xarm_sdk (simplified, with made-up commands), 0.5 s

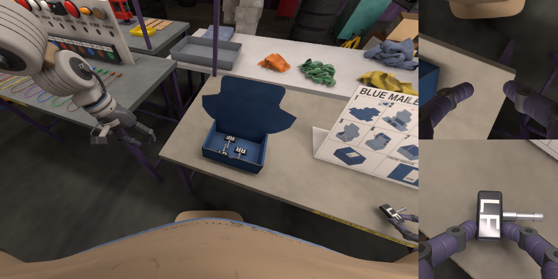R 134 -605 39, 62 13 -77, 29 -96 7, 22, tips 0 -19 146, 0 20 146. L 338 208 178, 0 -24 -97, 1 97 -24, 30, tips 0 23 146, 0 -23 147. Base. Head 0 55. Camera 91 -1 549, 57 0 -82, 0 -100 0
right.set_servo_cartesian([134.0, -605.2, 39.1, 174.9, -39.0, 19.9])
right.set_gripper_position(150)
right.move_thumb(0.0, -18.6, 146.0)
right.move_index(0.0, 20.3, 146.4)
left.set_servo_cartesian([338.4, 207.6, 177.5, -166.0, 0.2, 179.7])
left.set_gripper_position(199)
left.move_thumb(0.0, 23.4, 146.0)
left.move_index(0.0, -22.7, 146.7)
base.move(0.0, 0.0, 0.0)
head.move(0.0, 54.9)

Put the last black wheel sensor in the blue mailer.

right.set_servo_cartesian([205.0, -553.3, 45.5, 152.2, -22.7, 77.2])
right.set_gripper_position(52)
right.move_thumb(0.0, -5.1, 141.2)
right.move_index(0.0, 1.3, 138.8)
left.set_servo_cartesian([339.1, 207.2, 177.3, -166.0, 0.2, 179.7])
left.set_gripper_position(202)
left.move_thumb(0.0, 23.8, 145.7)
left.move_index(0.0, -23.0, 146.8)
